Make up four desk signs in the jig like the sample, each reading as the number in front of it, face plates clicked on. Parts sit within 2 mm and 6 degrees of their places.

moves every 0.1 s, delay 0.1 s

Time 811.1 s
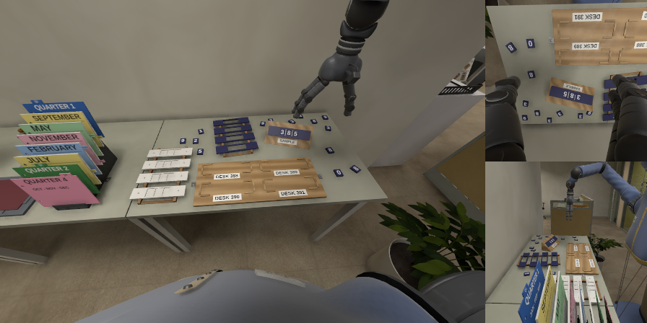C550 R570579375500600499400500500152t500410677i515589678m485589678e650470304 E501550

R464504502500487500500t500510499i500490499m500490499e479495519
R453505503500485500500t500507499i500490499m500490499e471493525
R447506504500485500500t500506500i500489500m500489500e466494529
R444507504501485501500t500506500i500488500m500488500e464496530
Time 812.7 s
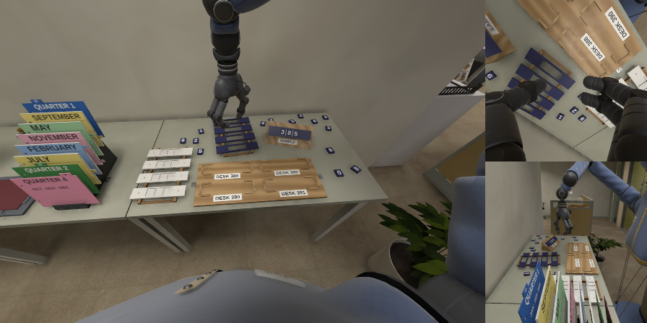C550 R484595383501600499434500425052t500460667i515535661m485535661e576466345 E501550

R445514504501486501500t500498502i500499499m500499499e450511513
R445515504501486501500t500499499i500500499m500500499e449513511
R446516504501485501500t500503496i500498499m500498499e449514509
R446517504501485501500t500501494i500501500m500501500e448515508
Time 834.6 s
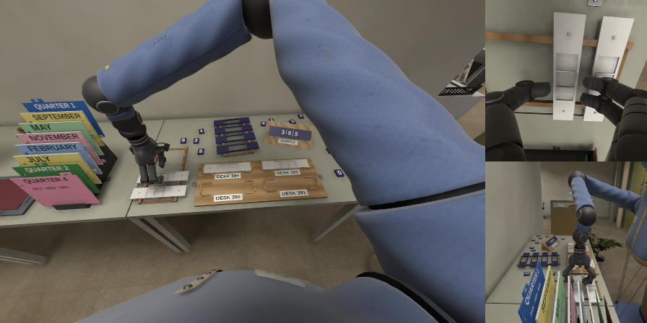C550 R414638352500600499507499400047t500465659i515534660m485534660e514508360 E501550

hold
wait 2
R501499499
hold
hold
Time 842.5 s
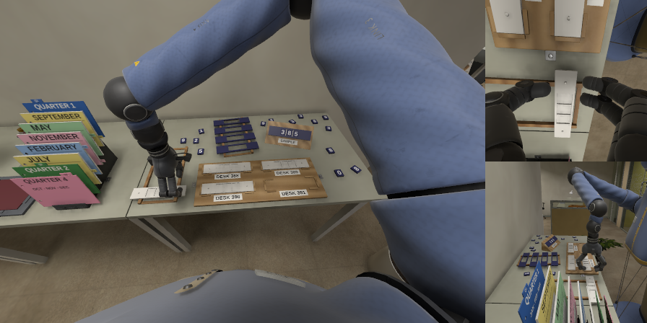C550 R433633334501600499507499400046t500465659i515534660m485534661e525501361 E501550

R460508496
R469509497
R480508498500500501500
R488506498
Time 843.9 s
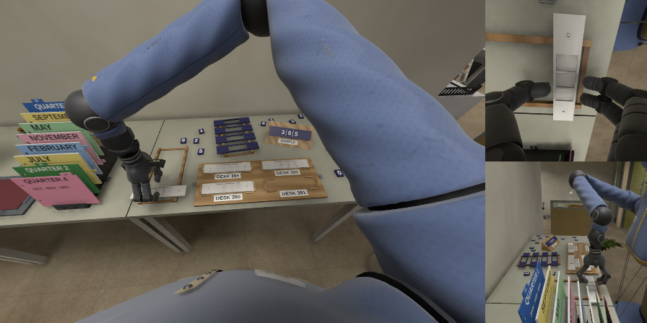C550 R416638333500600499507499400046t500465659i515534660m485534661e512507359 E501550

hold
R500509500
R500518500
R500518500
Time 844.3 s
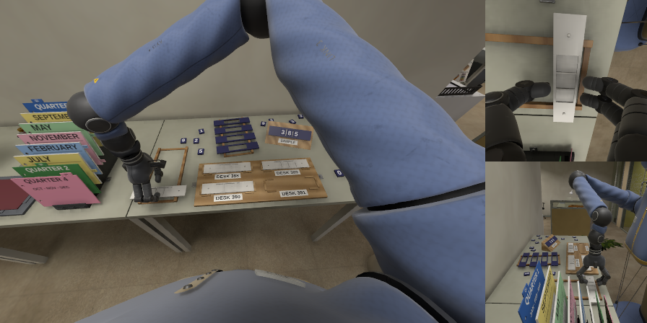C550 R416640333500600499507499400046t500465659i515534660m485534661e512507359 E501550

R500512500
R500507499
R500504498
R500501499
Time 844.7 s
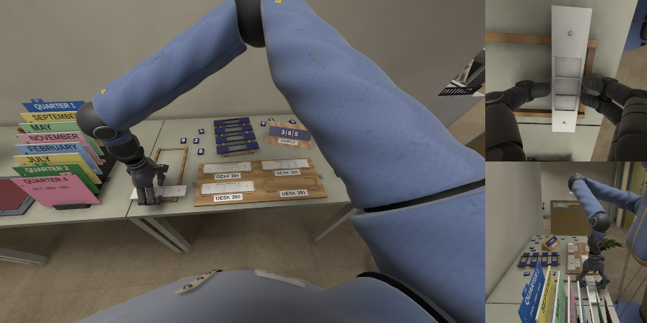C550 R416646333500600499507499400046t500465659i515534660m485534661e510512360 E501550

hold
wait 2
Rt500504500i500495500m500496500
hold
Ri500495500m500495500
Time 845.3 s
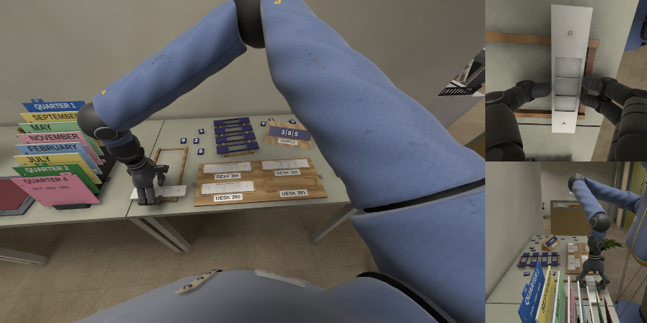C550 R416646333500600499507499400042t500467659i515531660m485532661e510512360 E501550

Rt500501500i500499500m500499500
Rt500504499i500498499m500498499
Rt500504498
R500497499t500505498i500497499m500497499
R500491499
R507486499e509489500
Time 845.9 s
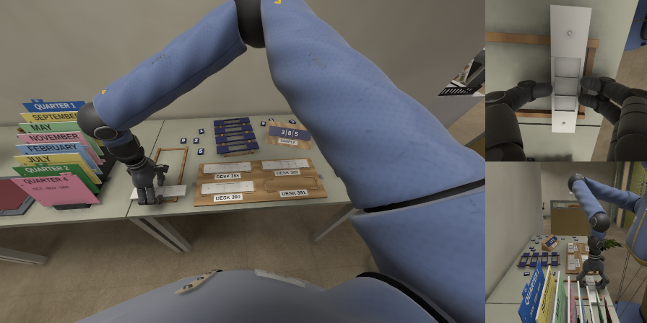C550 R416645333500600499507499400040t500468659i515531660m485531660e511511360 E501550

R520484500e519485502
R534484502t500505498i500496498m500496498
R544485503
R551487503t500506498i500495498m500495498
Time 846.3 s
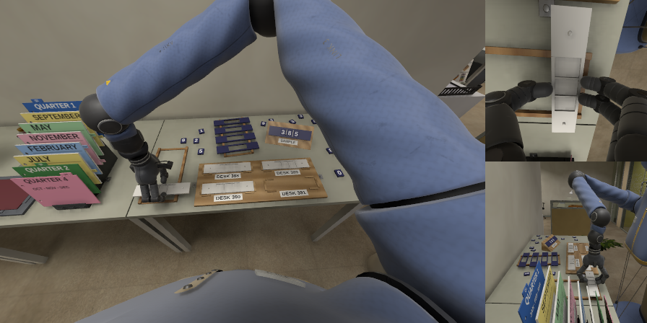C550 R426639334500600500507500400040t500468659i515531660m485531660e523505362 E501550

R554490503
R554492503t500507497i500494498e550490506
R554494503e550490504
R553495503e551492502
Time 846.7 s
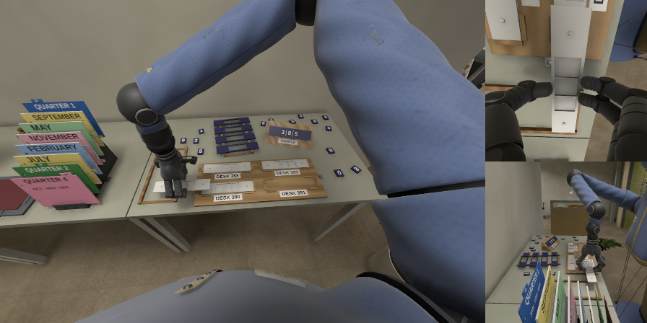C550 R448636336499600500507500400040t500468659i515531660m485531660e544501364 E501550

R554496503e552495501
R554496503
R554496503
R553498503
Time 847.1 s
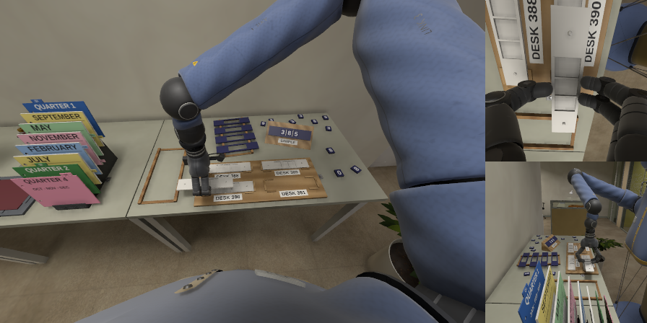C550 R471634337499600500507500400040t500468659i515531660m485531660e567499364 E501550

R553498504e554497492
R553499503e554497490
R553500503e555499488
R553501503e556502486
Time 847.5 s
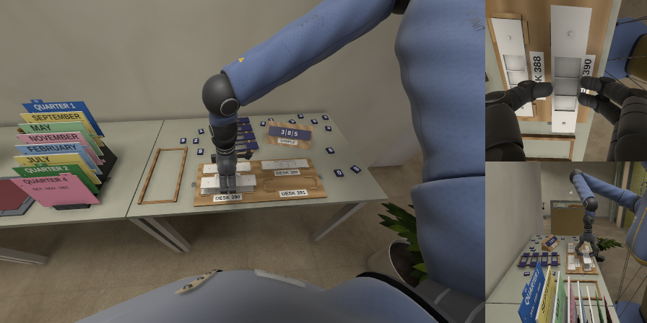C550 R490634339499600499507500400040t500468659i515531660m485531660e584498362 E501550

R554501504e558503483
R553501503e557504481
R554502503e558506478
R554504503e558508475
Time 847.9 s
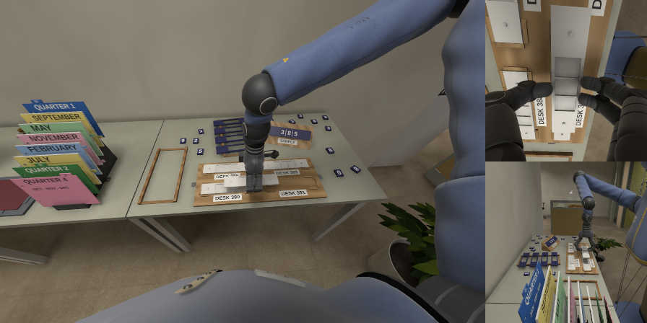C550 R516635340499600499507499400040t500468659i515531660m485531660e614499353 E501550

R553505503e557510473
R551506503e554512472
R548507503e551513471
R542508502e541514474
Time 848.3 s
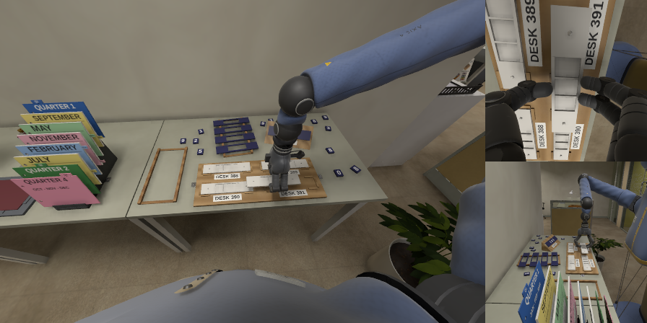C550 R538638342499600499507499400040t500468659i515531660m485531660e637504341 E501550

R533508502e533512479
R524507501501500499500e522511485
R515506500e515508490
R508503500
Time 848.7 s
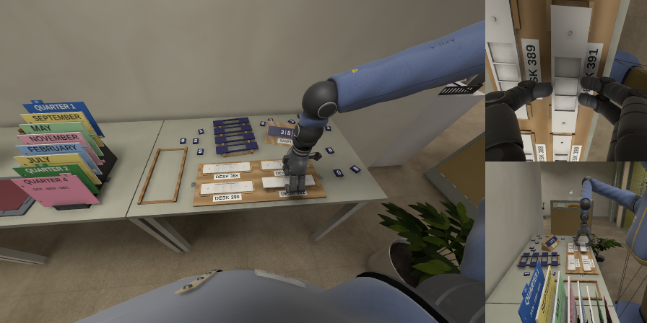C550 R551642343499600499507499400040t500468659i515531660m485531660e647507334 E501550

hold
hold
hold
hold
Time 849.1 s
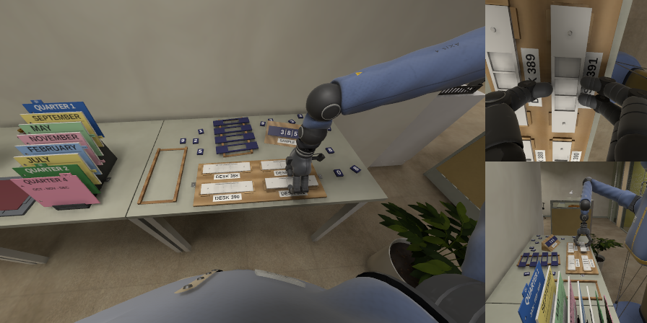C550 R552642343500600499507499400040t500468659i515531660m485531660e647508334 E501550

hold
R498498498
hold
hold
hold
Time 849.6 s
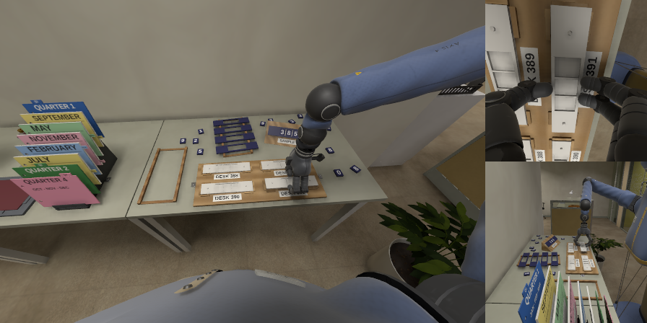C550 R552642343500600499507499400040t500468659i515531660m485531660e647507334 E501550

R499502500
R499505501
R499506501
R499505500
R499504499
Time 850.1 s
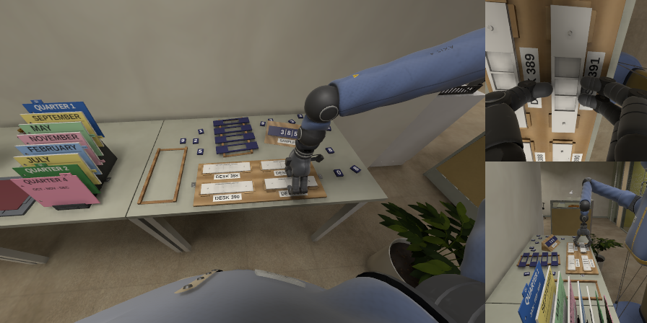C550 R552644344500600499507499400040t500468659i515531660m485531660e647509335 E501550

R499502499
hold
R499500499
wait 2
Rt500504498i500497499m500498499
R499499499t500500501i500499500m500499500
R499498499t500498500i500502500m500502500
R499496499t500497500i500503500m500503500
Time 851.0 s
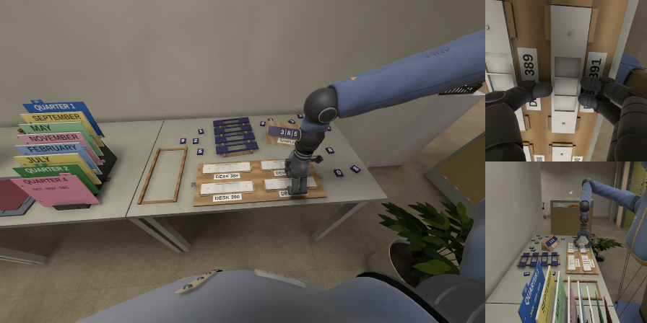C550 R552645343500600499507499400040t500467659i515530660m485530660e647510335 E501550

R499491499t500497500
R500485500500501500500i500502500m500502500
R504478506500502500500t500499499
R510473514500503500500i500501500e512485481
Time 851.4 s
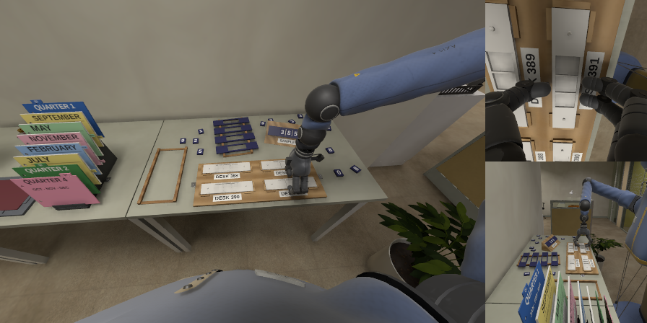C550 R552641344500600499506499400046t500464659i515533660m485533660e649507332 E501550

R519473525500503499500
R526475534500503499500
R531481539500504500500
R533485542500504500500e518501480
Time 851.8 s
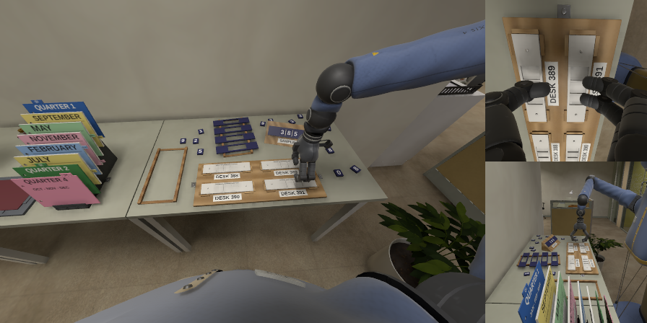C550 R561631355500600499502499400047t500464658i515534660m485534660e656503323 E501550

R533489542500503499500e512501487
R533491543501503499500e509501490
R533493544501503499500e508503493
R533495543501503499500e504504497
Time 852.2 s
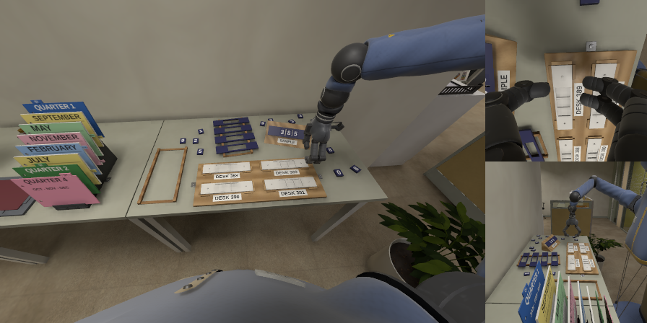C550 R573627371499600499497499400047t500464658i515534660m485534660e660503319 E501550

R534496543501503499500e502505500
R533498543501503499500e501505502
R533499543501503499500e498505505
R533501543501503499500e496506508
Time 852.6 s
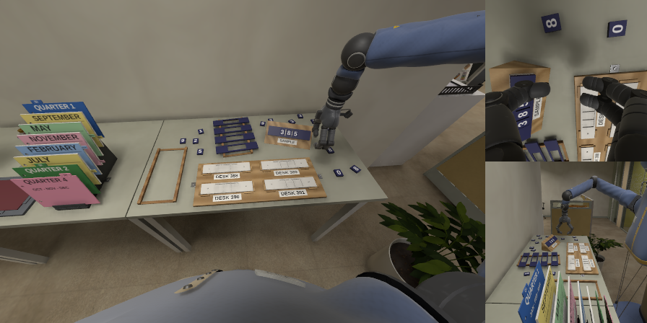C550 R589626392499600498492498400047t500464658i515534660m485534660e660504319 E501550

R533502543501504499500e494506510
R533504543501504499500e492506513
R533506543501503499500e490507515
R533507543502503499500e489510517
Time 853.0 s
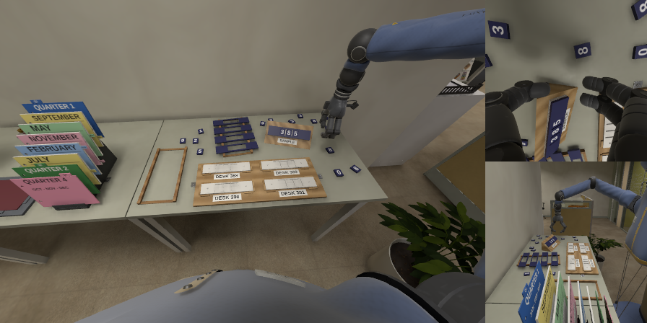C550 R604628410499600498487498401047t500464658i515534660m485534660e657506324 E501550

R532510543502503499500e486512520
R531513542501503499500e485516522
R529517538501503499500e488527523
R526521533501503499500e490531521
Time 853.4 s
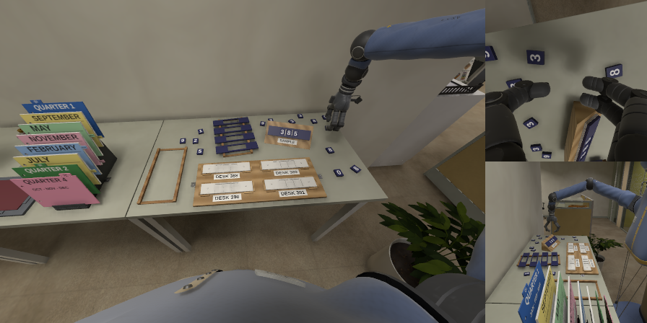C550 R617633428499600498483498401047t500464658i515534660m485534660e651512332 E501550

R519523525501503499500
R512521517
R504516508502501499500
R501511502
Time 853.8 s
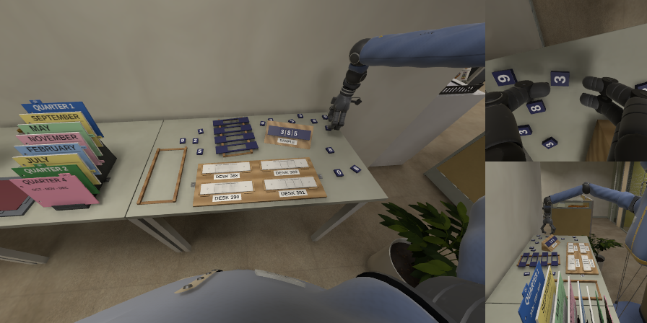C550 R625641437499600498480498402047t500464658i515534660m485534660e648519336 E501550

R499506499501501499500
R499501500
hold
hold
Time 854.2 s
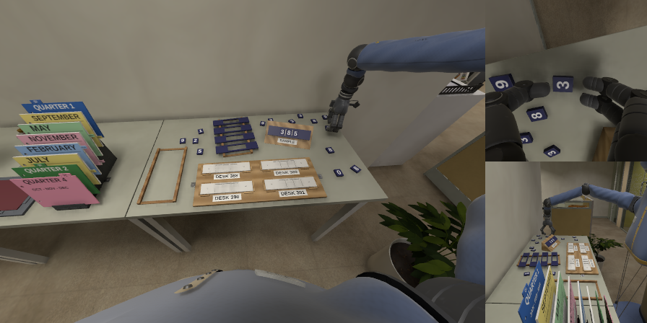C550 R625644438500600499479499402047t500464658i515534660m485534660e648521337 E501550

hold
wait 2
R499498498
hold
hold
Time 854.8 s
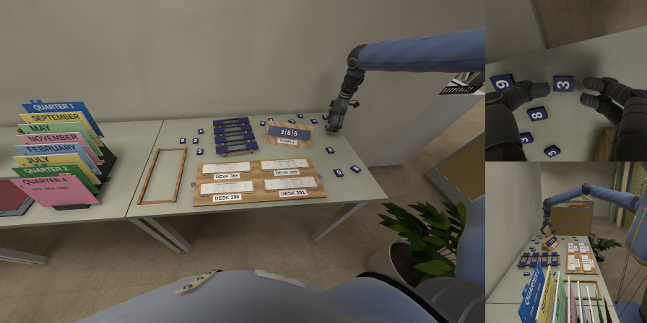C550 R625644438500600499479499402047t500464658i515534660m485534660e648521337 E501550

hold
R499505501500499500500t500505500i500495500m500495500
R499511503500498500500e496516508
R499509502i500495500m500495500
Rt500505500i500495500m500495500
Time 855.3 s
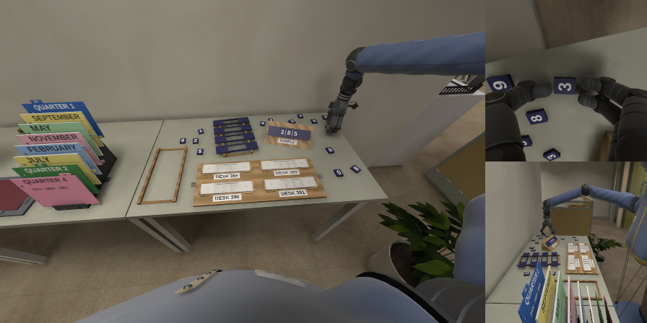C550 R625648439500600499481499402038t500468658i515529660m485529660e648524338 E501550

Ri500495500m500495500
Rt500504500i500495500m500495500
Rt500503500i500495500m500495500
Rt500503500i500495500m500495500
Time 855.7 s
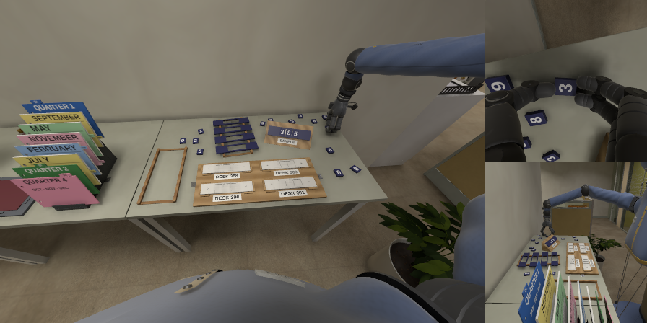C550 R625648439500600499481499402029t500472659i515524660m485524660e648524338 E501550

Rt500500499i500500499m500500499
R499498499t500502498i500499499m500499499
R499493499t500504497i500498498m500498498
R498485498500499500500i500497499m500497499
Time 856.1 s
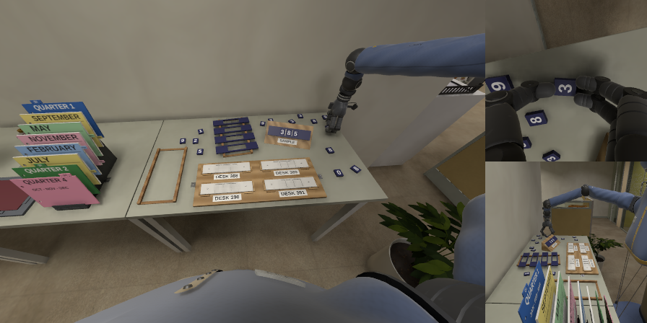C550 R625647439500600499481499402029t500472658i515524660m485524660e648524338 E501550

R495474497t500505498i500495499m500495499
R489467494500498500500
R478463489500498500500
R468462484500498500500i500495498m500495498
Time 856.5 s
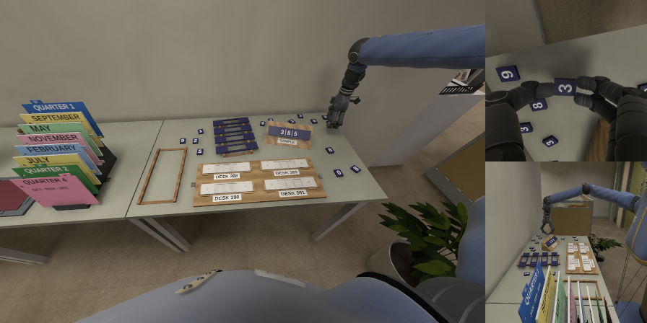C550 R621635437500600500483500401029t500472659i515524661m485523661e649518335 E501550

R461467479499498500500e497481496
R456472478499498500500e496485498
R453477476499497500500e496488499
R452481476e495491501
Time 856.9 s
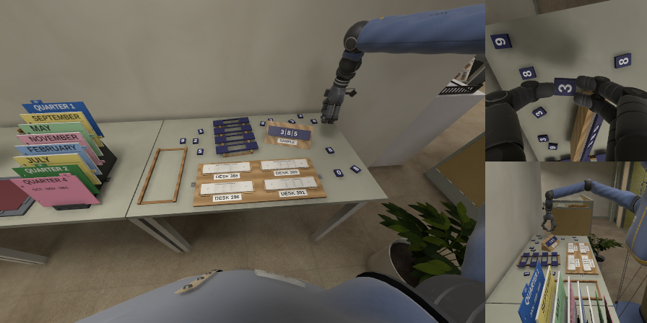C550 R604624428500600500486500401029t500472659i515523661m485523660e649510333 E501550

R451484475500498500500e494492502
R450486475499498500500e492493504
R450488475499497501500e491495506
R449489475e487489507
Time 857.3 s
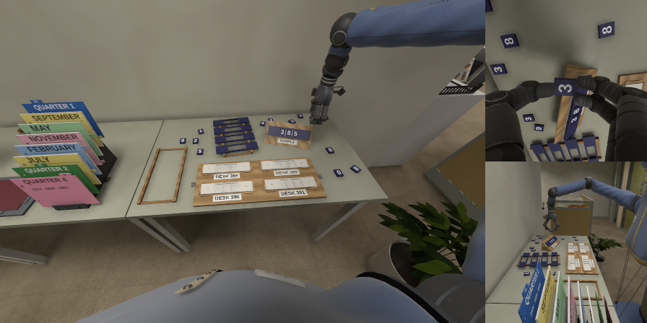C550 R584618418500600500490500401029t500472659i515523661m485523660e647506333 E501550

R450492474499498501500e485487507
R449492474499498500500
R449494474499498500500
R449495475499498501500
